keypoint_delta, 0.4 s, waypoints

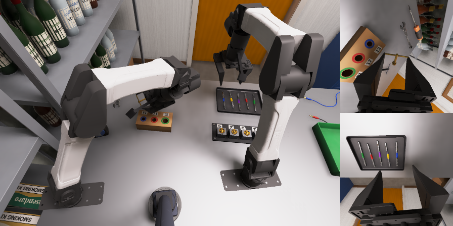R 243 508 512, 3 100 3, -100 3 -8, 75. L -108 521 427, -47 74 48, -37 -66 65, 54. Camera 635, 0 81 58, 100 0 0

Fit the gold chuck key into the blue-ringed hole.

R500500500 L506504468519484521454466518
